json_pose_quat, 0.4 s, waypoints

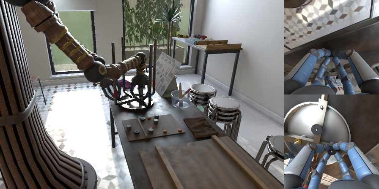R 649 103 65, 0 0 -100, -17 -99 0, 23, tips 0 -21 178, 22 -2 178, 3 22 178, -21 2 178. L 493 220 35, 35 -16 -92, -31 91 -27, 16, tips 0 18 179, 18 0 179, 1 -18 179, -18 -1 180. Base. Camera 301 -1199 685, 24 88 -40, 96 -26 1
{"right": {"position": [0.649, 0.103, 0.065], "rotation": [0.001, 0.997, -0.083, 0.001], "gripper": 0.023, "thumb": [0.000, -0.021, 0.178], "index": [0.022, -0.002, 0.178], "middle": [0.003, 0.022, 0.178], "ring": [-0.021, 0.002, 0.178]}, "left": {"position": [0.493, 0.220, 0.035], "rotation": [0.162, -0.180, 0.964, -0.111], "gripper": 0.016, "thumb": [0.000, 0.018, 0.179], "index": [0.018, 0.000, 0.179], "middle": [0.001, -0.018, 0.179], "ring": [-0.018, -0.001, 0.180]}, "base": [0.000, 0.000, 0.000]}

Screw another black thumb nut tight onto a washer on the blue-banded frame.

{"right": {"position": [0.649, 0.103, 0.067], "rotation": [0.001, 0.997, -0.072, 0.001], "gripper": 0.014, "thumb": [0.000, -0.019, 0.177], "index": [0.018, -0.001, 0.177], "middle": [0.001, 0.019, 0.176], "ring": [-0.018, 0.001, 0.177]}, "left": {"rotation": [0.161, -0.180, 0.964, -0.111], "index": [0.017, 0.000, 0.179], "middle": [0.000, -0.018, 0.179]}}
